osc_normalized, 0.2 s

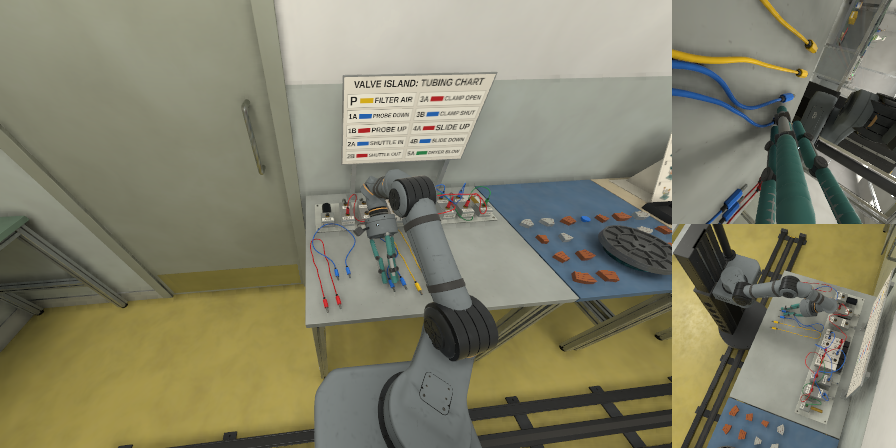R 394 -45 23, -81 -9 -58, -20 -89 41, 27. Base. Head -5 44. Camera 22 162 635, 72 -6 -69, -9 -100 0

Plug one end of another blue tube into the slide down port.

[0.000, -0.001, -0.006, 0.000, 0.000, 0.000, 0.99, 0.000, 0.000, 0.000, 0.000, 0.000]
